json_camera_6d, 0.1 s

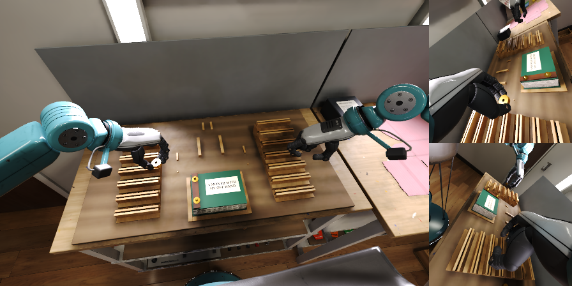R 244 39 525, 0 62 78, -98 -17 14, 15, tips 17 26 106, 17 68 108, 6 44 75. L -157 51 522, 6 66 75, -71 55 -43, 18, tips 16 -30 124, 24 -63 125, 6 -62 125. Base. Head -12 52. Camera 1382, 0 -62 -79
{"right": {"position": [0.244, 0.039, 0.525], "rotation": [-0.218, 0.766, -0.605, -0.976, -0.170, 0.137], "gripper": 0.015, "thumb": [0.017, 0.026, 0.106], "index": [0.017, 0.068, 0.108], "middle": [0.006, 0.044, 0.075]}, "left": {"position": [-0.157, 0.051, 0.522], "rotation": [0.701, 0.504, -0.504, -0.710, 0.554, -0.435], "gripper": 0.018, "thumb": [0.016, -0.030, 0.124], "index": [0.024, -0.063, 0.125], "middle": [0.006, -0.062, 0.125]}, "base": [0.000, 0.000, 0.000], "head": [-0.206, 0.907]}

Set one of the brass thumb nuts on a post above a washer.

{"right": {"position": [0.244, 0.039, 0.525], "rotation": [-0.218, 0.766, -0.605, -0.976, -0.170, 0.136], "gripper": 0.016, "thumb": [0.017, 0.026, 0.106], "index": [0.017, 0.068, 0.108], "middle": [0.006, 0.044, 0.074]}, "left": {"position": [-0.112, 0.071, 0.506], "rotation": [0.483, 0.634, -0.604, -0.874, 0.382, -0.299], "gripper": 0.003, "thumb": [0.016, -0.042, 0.121], "index": [0.023, -0.058, 0.123], "middle": [0.006, -0.056, 0.123]}, "base": [0.000, 0.000, 0.000], "head": [-0.208, 0.906]}
